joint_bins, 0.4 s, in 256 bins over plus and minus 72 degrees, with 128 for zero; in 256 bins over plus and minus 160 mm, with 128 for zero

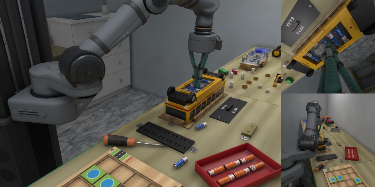R joints 27 -70 46 60 -26 88 46, 542 238 105, 0 0 -100, -50 -87 0, 2. Torso joints 659. Base. Camera 467 -644 461, -16 89 -42, 98 17 0

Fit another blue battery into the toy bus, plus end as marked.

128 133 119 129 123 139 133 64 128 128 128 128
